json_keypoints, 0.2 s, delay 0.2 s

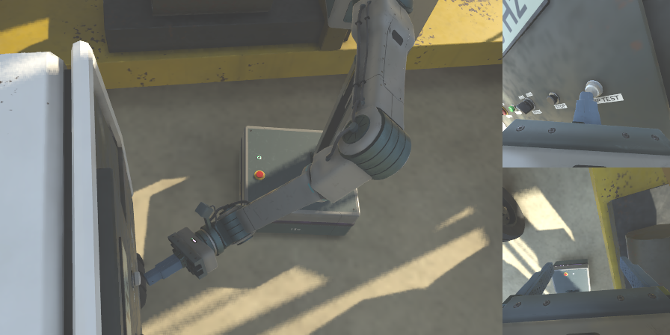R 724 -239 1084, 0 0 -100, 0 -100 0, 110. L 537 799 1168, 80 59 5, 53 -68 -51, 0. Camera 457 1095 2127, -11 -50 -86, -99 1 12
{"right": {"points": [724.6, -238.7, 1204.2, 724.5, -173.9, 1084.1, 724.4, -303.9, 1084.4]}, "left": {"points": [440.8, 727.8, 1162.6, 542.6, 792.2, 1163.0, 532.0, 805.8, 1173.3]}}

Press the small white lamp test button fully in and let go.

{"right": {"points": [724.6, -238.9, 1204.1, 724.5, -174.0, 1084.0, 724.4, -304.0, 1084.2]}, "left": {"points": [451.7, 730.6, 1162.9, 553.4, 795.1, 1163.0, 542.8, 808.6, 1173.3]}}
